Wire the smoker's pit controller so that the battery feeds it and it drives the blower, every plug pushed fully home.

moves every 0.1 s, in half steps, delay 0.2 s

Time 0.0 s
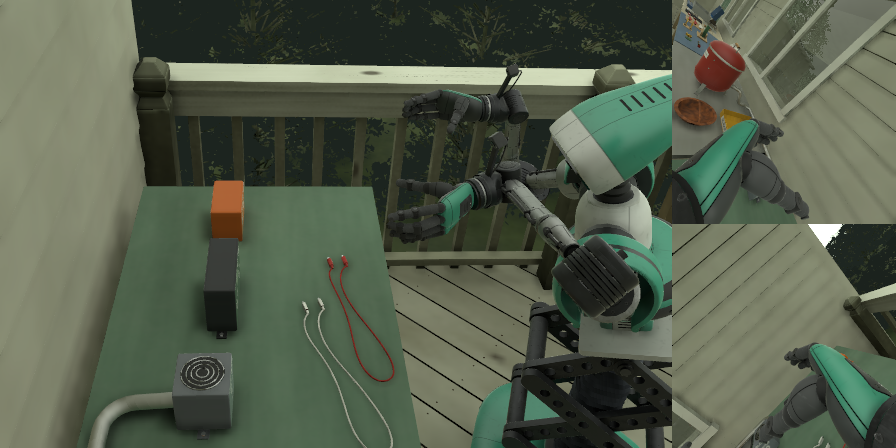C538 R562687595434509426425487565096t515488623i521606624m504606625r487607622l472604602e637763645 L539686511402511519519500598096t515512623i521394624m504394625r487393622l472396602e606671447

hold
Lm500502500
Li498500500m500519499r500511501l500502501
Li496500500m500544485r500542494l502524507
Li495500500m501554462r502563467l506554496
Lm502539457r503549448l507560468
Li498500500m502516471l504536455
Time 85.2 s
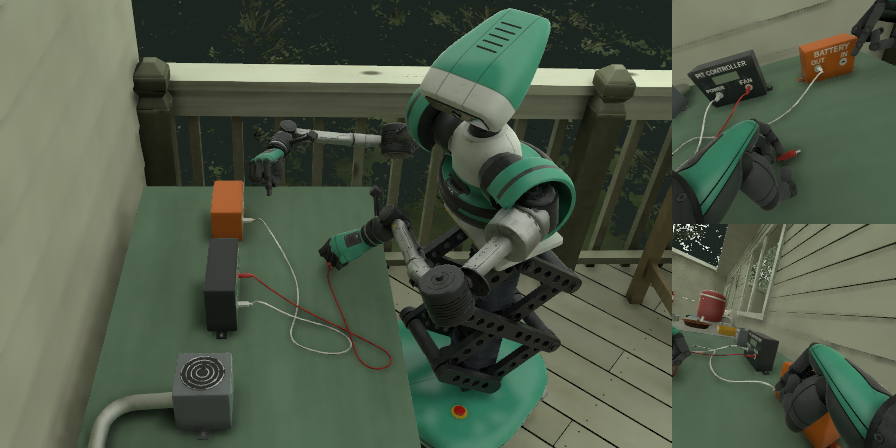C538 R469778647502567426449437442000t521544580i517546624m506544575r490540566l478538560e560771707 L518796600490592537597501524009t517471606i517435608m506457574r490459566l479461560e568738506

L500500500
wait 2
L493508495498500500500
L487518487
L482526486498502500500
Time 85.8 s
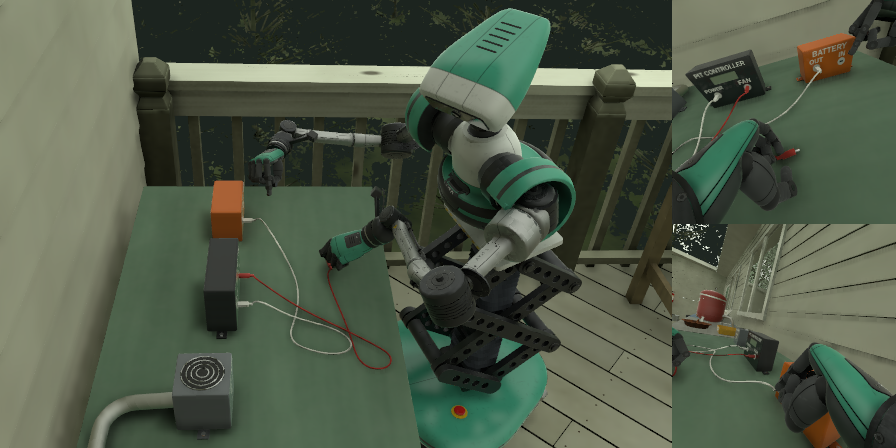C538 R469778647502567426449437442000t521544580i517546624m506544575r490540566l478538560e560771707 L518797600490592537597502523009t517471606i517435608m506457574r490459566l479461560e568739506

L485528488
L487524491
L491518493
L496510496
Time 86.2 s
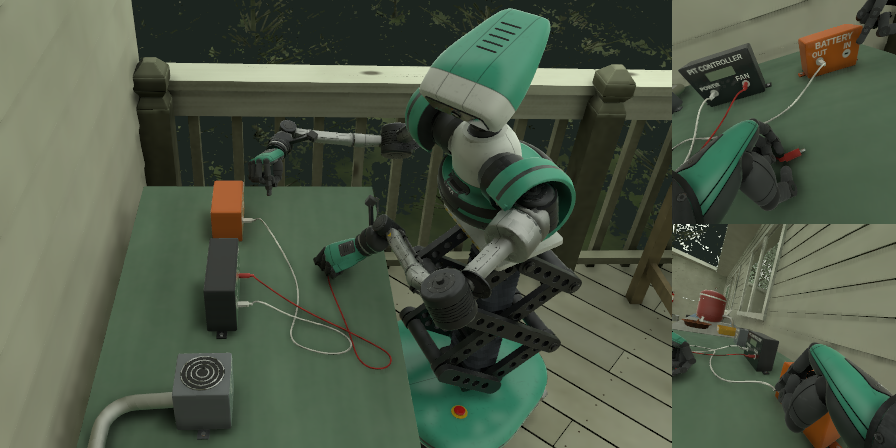C538 R469778647502567426449437442000t521544580i517546624m506544575r490540566l478538560e560771707 L515802597490593536597502522009t517471606i517435608m506457574r490459566l479461560e569740505

hold
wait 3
L498502498500498500500t500495500i501505500
hold
L500502498500498500500i501505500
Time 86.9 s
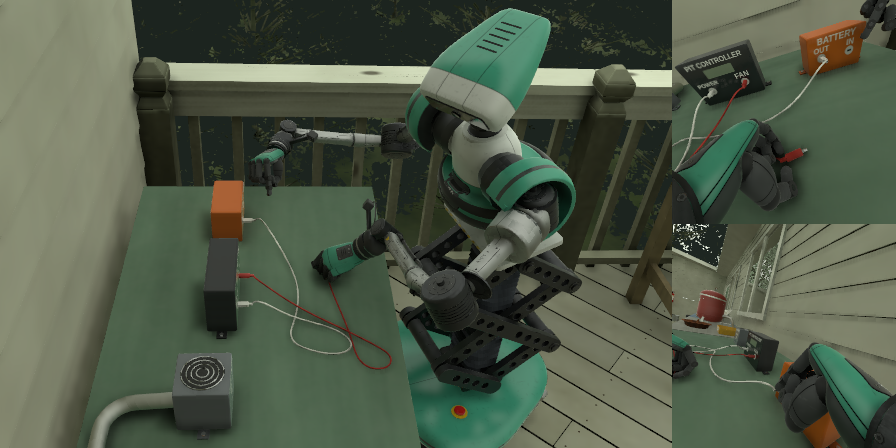C538 R469778647502567426449437442000t521544580i517546624m506544575r490540566l478538560e560771707 L514804597490593536597502522010t518471606i517435608m506457574r490459566l479461560e569741506

L500502500i500505500
Li500505500
Lt499498500i500505500
Lt499497501i500505500
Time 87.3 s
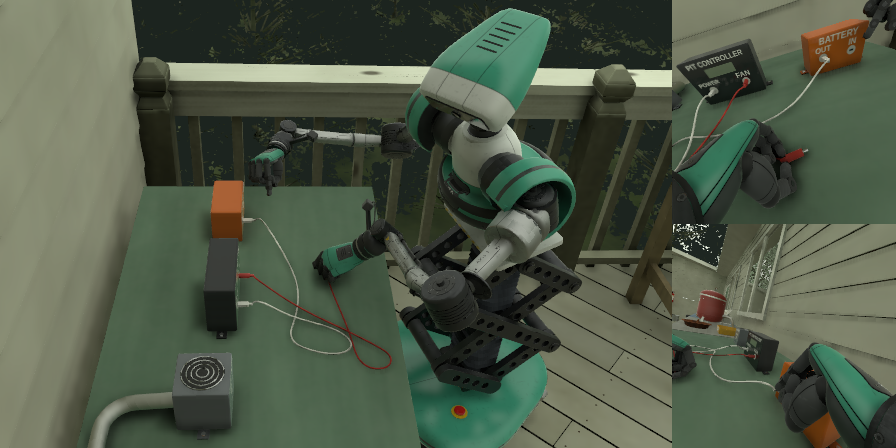C538 R469778647502567426449437442000t521544580i517546624m506544575r490540566l478538560e560771707 L513804596490593536597502524002t518466606i519441608m506457574r490459566l479461560e569741506

Li501505500
Lt500499499i501503498
Lt501492496i502508495m500500498r500500498l500500498
Lt501487493i503513491m500500497r500500497
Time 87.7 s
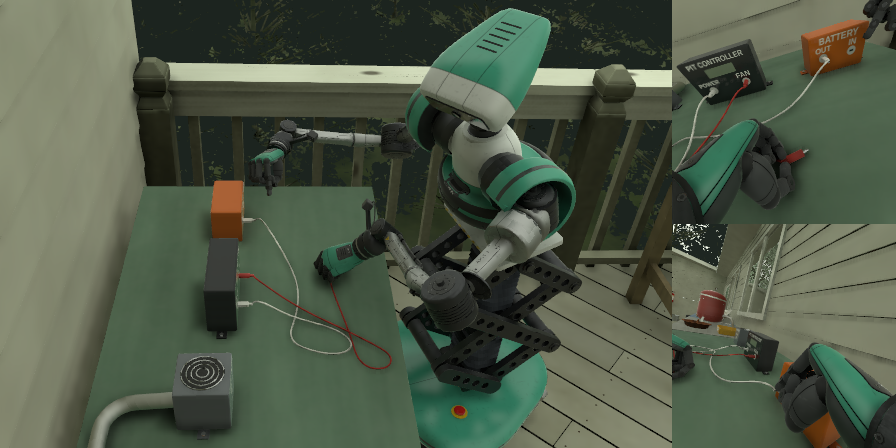C538 R469778647502567426449437442000t521544580i517546624m506544575r490540566l478538560e560771707 L513804596489593536597502524000t518465607i519446609m506457574r490459566l479461560e569741506

Lt501485492i502514491m500500497l501500497
Lm500500497r500500497
Lt500489494i502511493m500500497r500500497l501499498
L500498500t500493497i501507496m500500497l500500498
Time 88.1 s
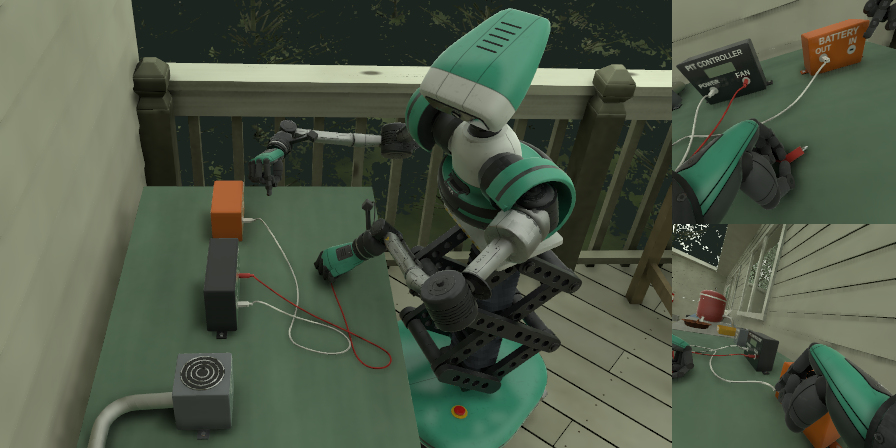C538 R469778647502567426449437442000t521544580i517546624m506544575r490540566l478538560e560771707 L513804596490593536597502524000t519463606i519447608m506457572r490459563l479461557e569741506

L500488500500498500500t500495498i501506497m500500497r500500497l500500498e496488500
L500476500m500500497l500500498e494484499
L500460498500496500500t500494497m500500497r500499497l500499498e496480496
L501450490502490498500e499478492
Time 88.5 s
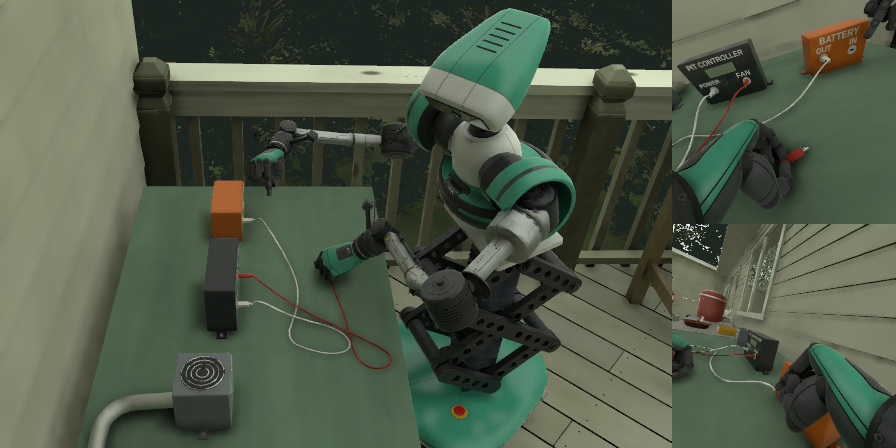C538 R469778647502567426449437442000t521544580i517546624m506544575r490540566l478538560e560771707 L513803596489593535597502524000t518463606i520447608m507457568r490460560l479460555e569741506

L498454462502482496500i500507496m500499498r500499498l500499498e514476480
L494466430502472496500e531480468
L492478412504468496500e540484463
L493488406504466496500t500493497m500499499r500499499l500499499e544486463
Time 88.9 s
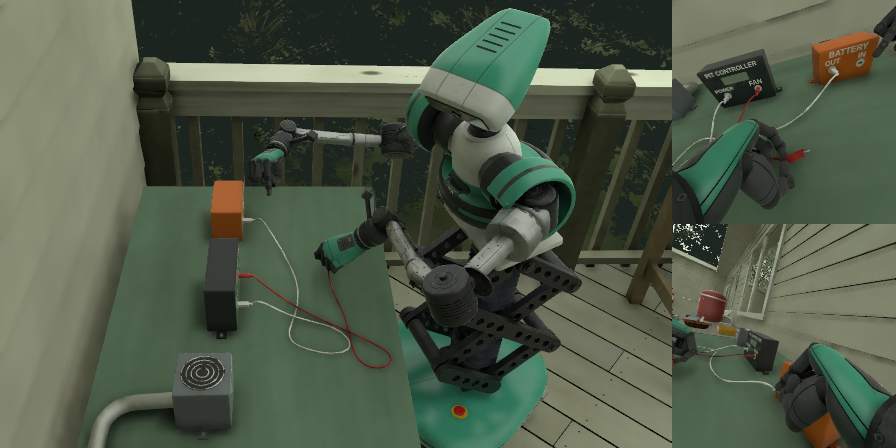C538 R469778647502567426449437442000t521544580i517546624m506544575r490540566l478538560e560771707 L513795595488593536596501529000t518463606i521447608m507457565r490459558l478459553e570736503

L491492404501466494500
L491488404501466494500r500499499
L493490404501466494500
L493492406502466496500e540484477
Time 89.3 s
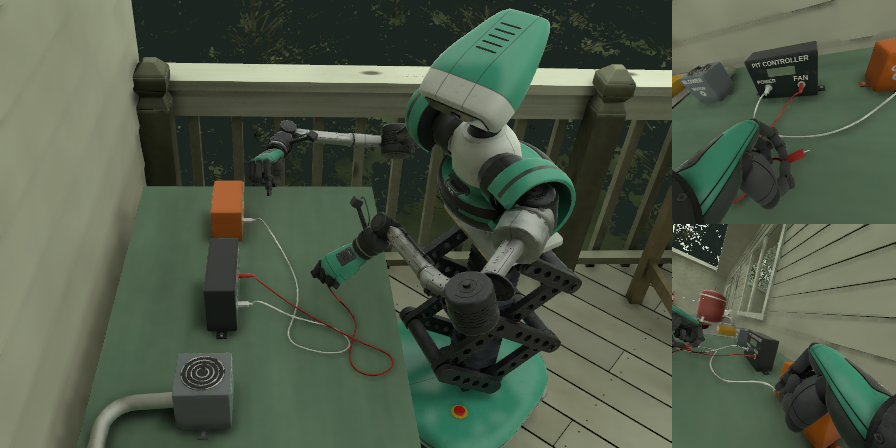C538 R469778647502567426449437442000t521544580i517546624m506544575r490540566l478538560e560771707 L511791575483593534585497552000t518463606i521447608m506455563r490458556l478458551e579733495

L491492404504466496500e536482482
L491490402504464496500e534486484
L491490404501464494500e529490487
L491490406501466494500e525490489
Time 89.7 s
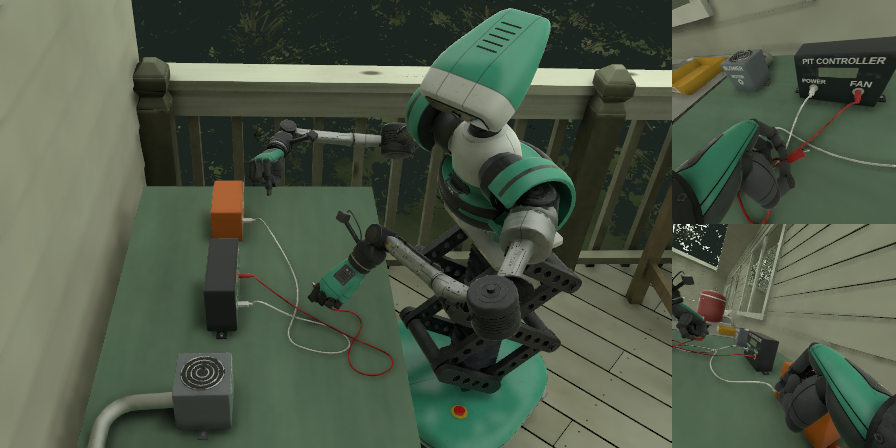C538 R469778647502567426449437442000t521544580i517546624m506544575r490540566l478538560e560771707 L508789555479593530569493572000t518463606i521447608m506455563r490457556l478458551e588730490

L491490406501466494500e521492492
L491490404502466496500e519490492
L491492404502466496500e513490494
L485496407502466496500e504494498
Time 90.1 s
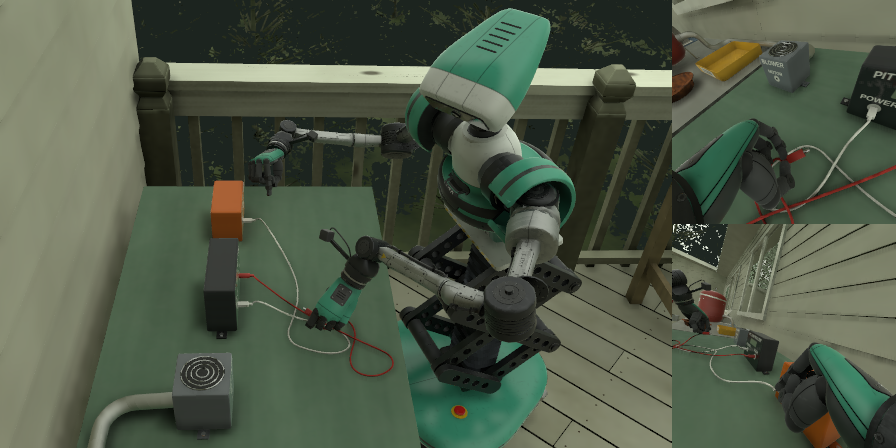C538 R469778647502567426449437442000t521544580i517546624m506544575r490540566l478538560e560771707 L505787531475593525545488589000t518463606i521447608m506455563r490457556l478458551e594728487

L478500410501466494500
L470508413501464494500i500508495
L463514418502464496500
L457518422502466496500
